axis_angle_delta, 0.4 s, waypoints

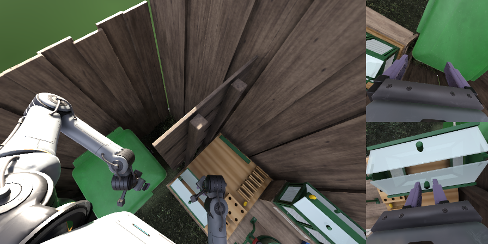R 229 -77 197, -18 5 -98, 31 95 0, 30. L 110 230 235, 0 0 -100, 0 100 0, 94. Base. Camera 211 28 1019, 35 19 -92, 48 -88 0

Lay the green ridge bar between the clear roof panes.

right position: 0.3 -0.1 2.2; rotation: -0.07 -0.04 1.00 0.3
left position: 0.0 0.0 0.0
base: 0.0 0.0 0.0
